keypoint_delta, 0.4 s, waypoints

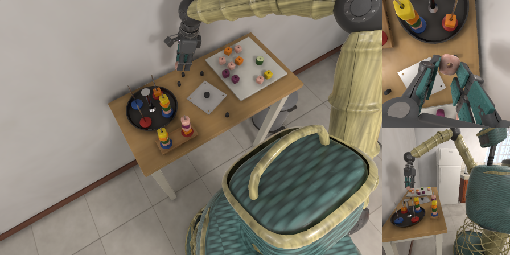R -73 724 643, -21 98 -3, -12 1 99, 30. Base. Camera 905, -5 90 44, 100 6 0

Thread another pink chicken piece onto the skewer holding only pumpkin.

R389485469498499505499499496 B500500500
